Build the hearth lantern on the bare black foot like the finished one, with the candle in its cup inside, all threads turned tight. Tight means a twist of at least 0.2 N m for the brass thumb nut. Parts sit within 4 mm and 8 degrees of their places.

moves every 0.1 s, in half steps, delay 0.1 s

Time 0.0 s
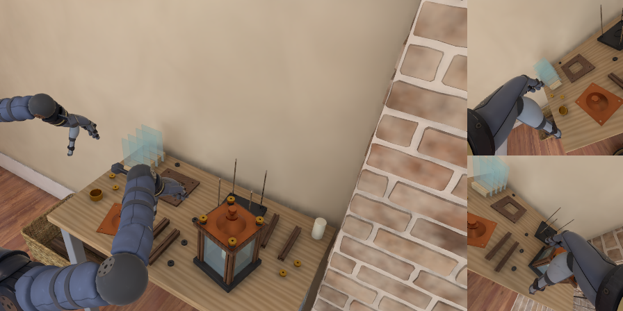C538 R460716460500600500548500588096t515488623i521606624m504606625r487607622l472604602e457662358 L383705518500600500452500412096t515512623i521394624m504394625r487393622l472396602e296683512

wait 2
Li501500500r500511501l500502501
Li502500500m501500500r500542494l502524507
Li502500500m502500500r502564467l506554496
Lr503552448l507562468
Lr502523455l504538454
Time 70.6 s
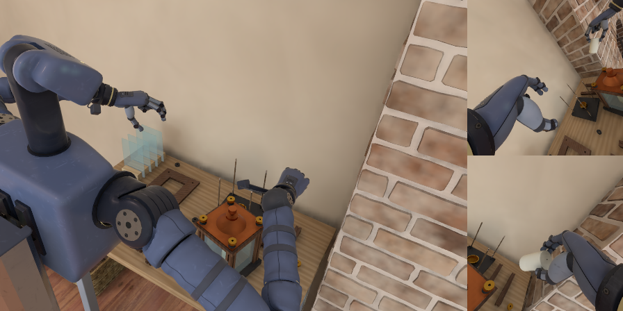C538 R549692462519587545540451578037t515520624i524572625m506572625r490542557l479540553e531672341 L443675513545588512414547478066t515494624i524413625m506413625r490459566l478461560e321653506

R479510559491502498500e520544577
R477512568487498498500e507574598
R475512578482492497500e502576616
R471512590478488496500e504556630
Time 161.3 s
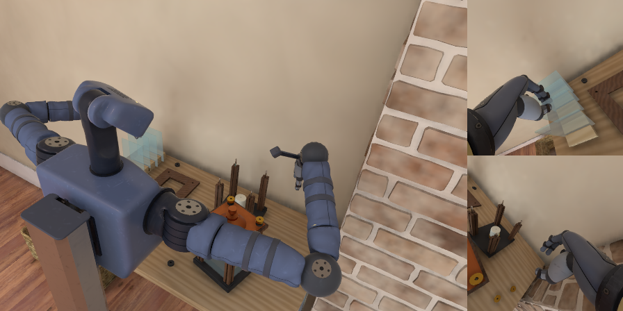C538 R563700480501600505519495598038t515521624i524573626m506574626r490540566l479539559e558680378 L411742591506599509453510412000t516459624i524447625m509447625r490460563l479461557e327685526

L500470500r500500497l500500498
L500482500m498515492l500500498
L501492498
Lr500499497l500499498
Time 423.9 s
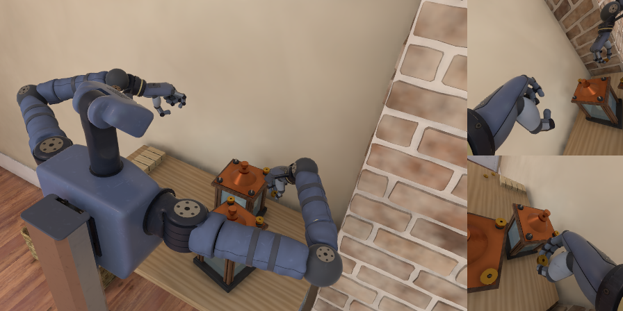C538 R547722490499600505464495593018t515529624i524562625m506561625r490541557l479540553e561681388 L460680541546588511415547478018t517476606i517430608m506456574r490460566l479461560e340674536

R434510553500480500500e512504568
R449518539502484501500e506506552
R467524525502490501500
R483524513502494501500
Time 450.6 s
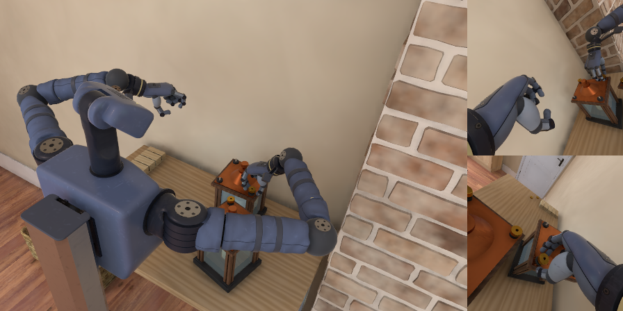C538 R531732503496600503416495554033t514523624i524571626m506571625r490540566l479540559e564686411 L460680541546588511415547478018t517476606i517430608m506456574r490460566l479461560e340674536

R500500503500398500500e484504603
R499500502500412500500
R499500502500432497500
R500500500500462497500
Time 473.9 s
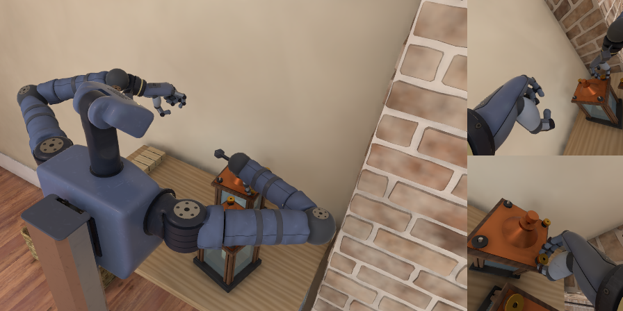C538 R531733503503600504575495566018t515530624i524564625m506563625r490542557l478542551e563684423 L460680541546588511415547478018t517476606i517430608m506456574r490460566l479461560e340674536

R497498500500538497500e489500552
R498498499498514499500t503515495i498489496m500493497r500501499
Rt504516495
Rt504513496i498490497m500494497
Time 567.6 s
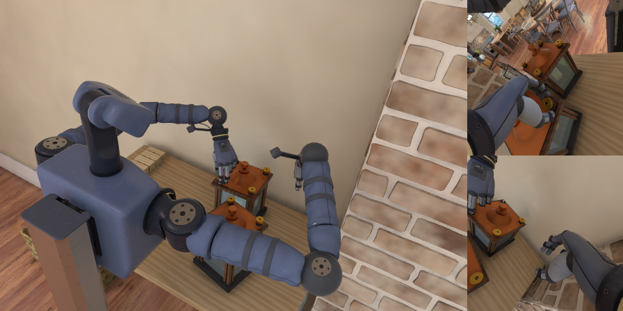C538 R563700480501600505518495598037t515521625i523572625m506573625r490540566l479539559e557677377 L502733519502600495457505590033t515477624i524429625m507429625r490458558l478460553e415686543

L498498496498408499500e437436518
Re500500500 L500498497498422499500r500501504l501501504
L500498497500434500500l500500502e485424497
L498502499500438500500e495440494
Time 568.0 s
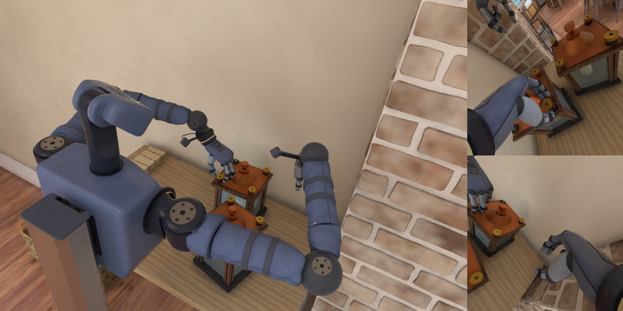C538 R563700480501600505518494598037t515521625i523572625m506573625r490540566l479539559e557677377 L502733518505600498410505543033t515477624i524429625m506429625r490460565l479461559e402674547

L500498497498440499500e501474496
L500502497498440499500e500520503
L501500498500438500500e509548504
L502498501500428500500e522546501
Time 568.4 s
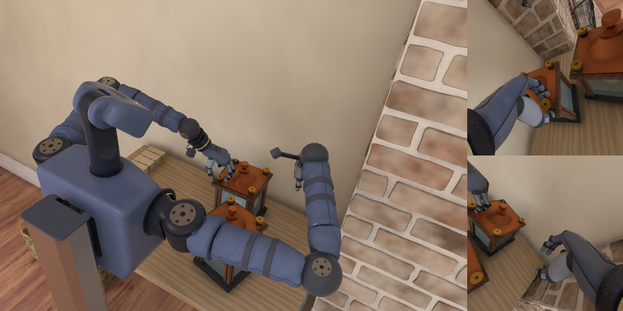C538 R563700479501600505518495598037t515521625i523572625m506573625r490540566l479539559e557677377 L501733518505600500400505500033t515477624i524429625m506429625r490460566l478461560e401669547

L502498501500416500500
L503498500500406500500
L505500496502402501500e587498470
L504500498502408501500
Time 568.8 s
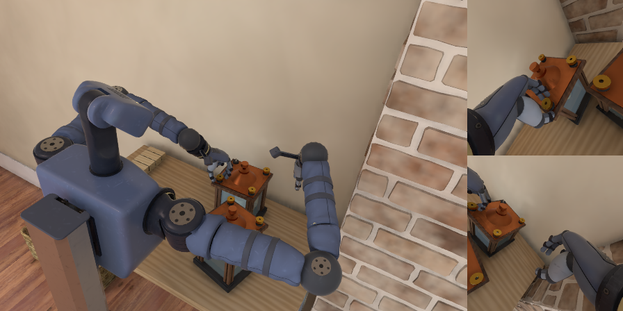C538 R563700480501600505518495598037t515521625i523572625m506573625r490540566l479539559e557677377 L501733518505600502418505443033t515477624i524429625m506429625r490460566l478461560e410675545

L501500498502424501500e572496466
L500500500502448501500e553490472
hold
L497500500499494502500
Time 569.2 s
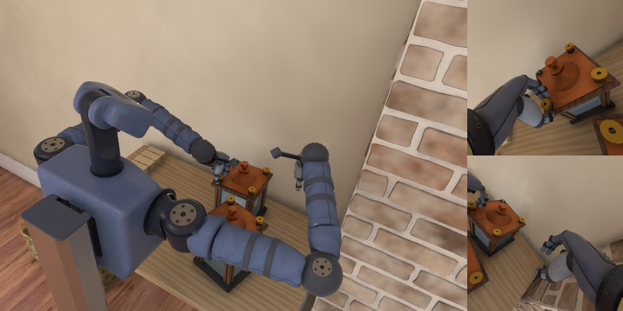C538 R564700480501600505518495598037t515521625i523572625m506573625r490540566l479539559e557677377 L502733518503600505461506408033t515477624i524429625m506429625r490460566l478461560e425674538

hold
hold
hold
Lt500496500i500503500m500504500
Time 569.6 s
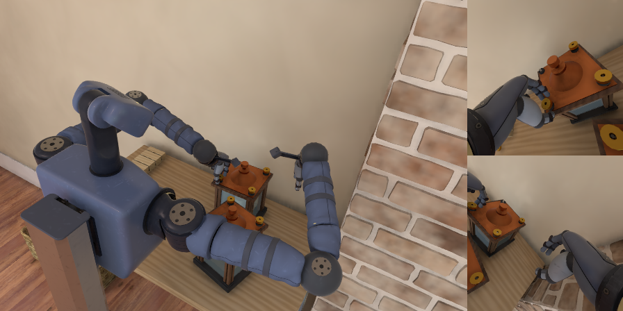C538 R563700480501600505518495598037t515521625i523572625m506573625r490540566l479539559e557677377 L502733518502600505464505407033t515477624i524429625m506429625r490460566l478461560e426674538

Lt500495500i500504500m500505500
Lm500505500
Lt500496500i500504500m500505500
Lt500496500i500504500m500505500
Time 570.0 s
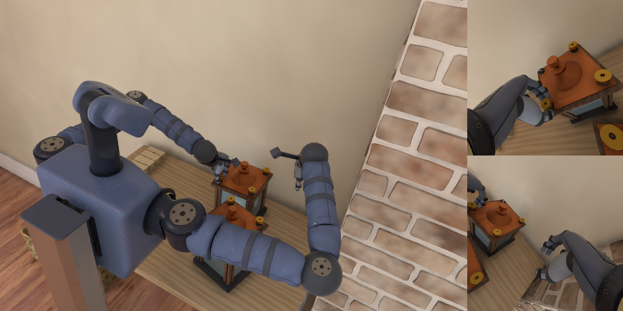C538 R563700480501600505518495598037t515521625i523572625m506573625r490540566l479539559e557677377 L502733518502600505463505407023t515472624i524433625m506434625r490460566l478461560e426674538

Li500504500m501500500
Lt500501500i500504500
Li500504500m500499499
Lt500493498i499502499m499506498
Lt501480494i498508497m499511496r500499498l501500498
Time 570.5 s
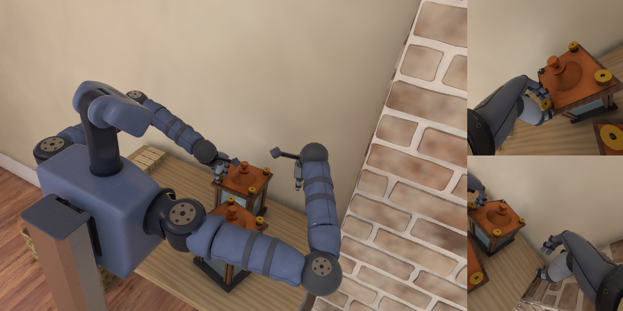C538 R563700480501600505518495598037t515521625i523572625m506573625r490540566l479539559e557677377 L502733518502600505463505407021t515471624i524437625m506434625r490460566l478461560e426674538

Lt502476492i498510496m499513495r500500497
Lm500511496l501500497
L498500499500504500500i498510497m500512496r500500497
L499500502500520500500t502478492m500512495r500500497l501500497
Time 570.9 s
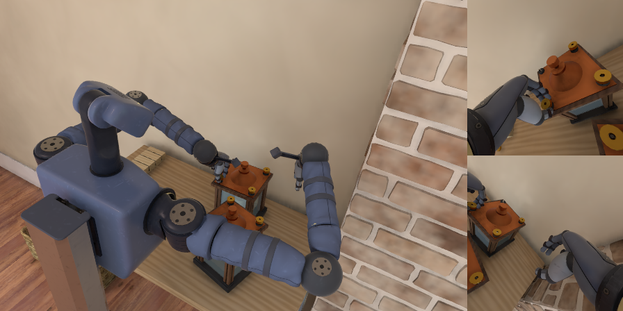C538 R563700480501600505518495598037t515521625i523572625m506573625r490540566l479539559e557677377 L502733518502600505463505407017t516469624i524437625m506435625r490460563l479461557e426674538

L499500502500538500500i498511497m499513495r500500497
L497500500500558500500t501476491r500500497l500500498e447488525
L499500502500570500500i499511496r500499497l500500498
L499500502500576500500t501474490i498512496m500514495l500500498
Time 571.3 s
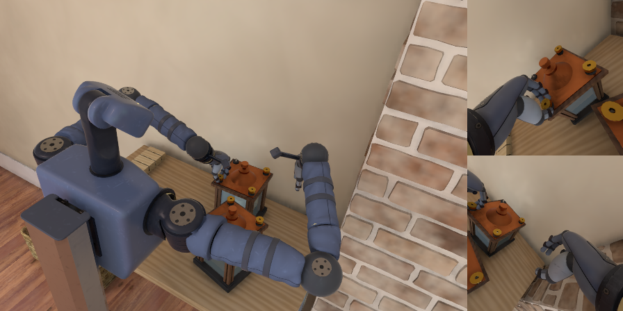C538 R563700480501600505518495598037t515521625i523572625m506573625r490540566l479539559e557677377 L502733518503600504429505429017t516469624i523438625m505436625r490460559l479461554e415673543

L498500503498578499500t502471488i498513495m500515494r500499498l500499498
L498500503498576499500t502470487i498513495m500515493e440496518
L500500503500574497500r499499499l500499499
L500500503498564499500t501470487r499499499l500499499
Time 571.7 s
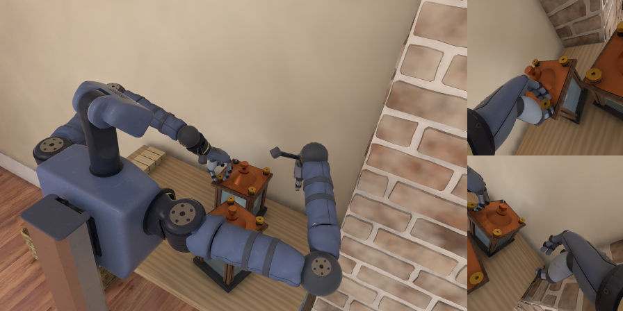C538 R563700480501600505518495598037t515521625i523572625m506573625r490540566l479539559e557677377 L501733518505600502404505472016t516469624i524438625m506437625r491459557l479460552e405673546

L500500503498550499500
L502500504500528500500
Lr500498499l500499499
L502498501
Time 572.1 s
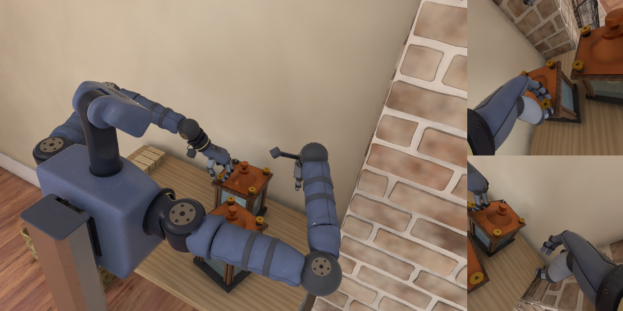C538 R563700480501600505518495598037t515521625i523572625m506573625r490540566l479539559e557677377 L501733518505600500400505503016t516469624i524438625m506437625r490458556l478459551e400673547

hold
hold
L502498501498516499500
L503500502500534500500
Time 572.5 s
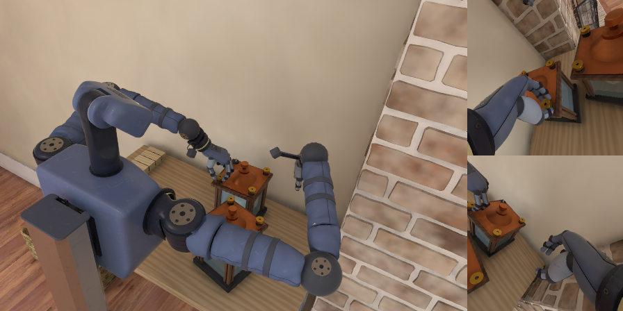C538 R563700480501600505518495598037t515521625i523572625m506573625r490540566l479539559e557677377 L501733518505600500400505504016t516469624i524438625m506437625r490457556l478458551e400673547

L502500504500550500500t500470487
L502500504500560500500
L503500502498564499500
L503498502498564499500
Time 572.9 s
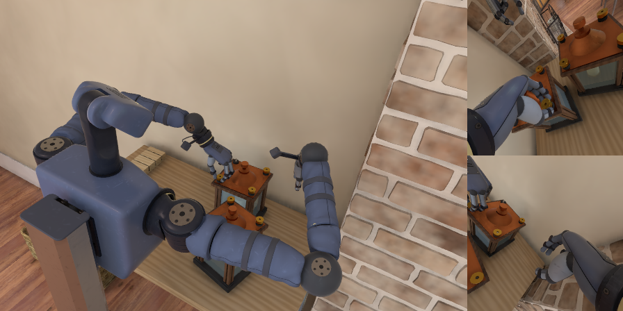C538 R563700479501600505518494598037t515521625i523572625m506573625r490540566l479539559e557677377 L501733518504600498409505542016t517469624i524438625m506437625r490456556l478458551e401677548

L503498502498556499500t498470487
L504500501500542500500
L504498501500524500500
hold
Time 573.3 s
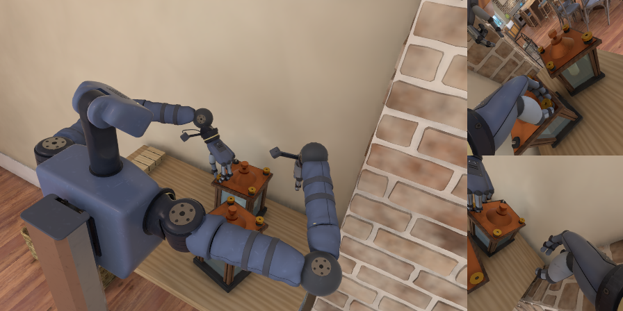C538 R563700480501600505518495598037t515521625i523572625m506573625r490540566l479539559e557677377 L501733518504600496431506572016t517469624i524437625m506437625r490456556l478458551e406686546

hold
L504498501500518500500e514498495
L504500501500536500500t496471487
L504500501500550500500
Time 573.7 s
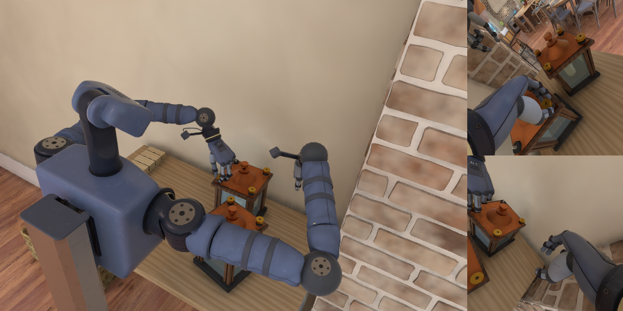C538 R563700480501600505518495598037t515521625i523572625m506573625r490540566l479539559e557677377 L501733518504600496438506578016t517469624i524437625m506437625r490456556l478458551e408686546

L504498501500560500500
L506498499500564500500
L506498499500564500500e574492467
L506498499500556500500t494471487
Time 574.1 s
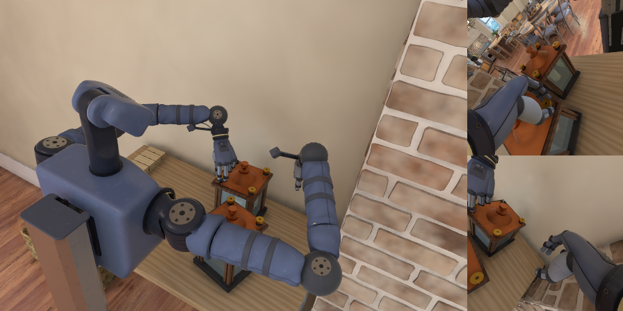C538 R563700480501600505518495598037t515521625i523572625m506573625r490540566l479539559e557677377 L501733519502600494482506598016t519468624i524436625m506437625r490456556l478458551e422687540

L504498498502544501500
L504498498500526503500t491472488
hold
L502498497500504500500
